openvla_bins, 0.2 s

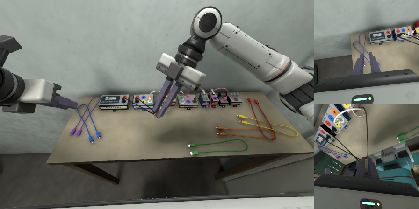R 5 23 379, -42 81 42, 73 57 -38, 12. L -304 3 394, -2 21 98, 100 -2 3, 21. Base. Head -2 50. Camera 1338, 0 -64 -77

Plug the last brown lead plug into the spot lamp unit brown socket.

127 127 129 128 128 128 0 128 128 128 128 128 128 41 128 128 128 128 128
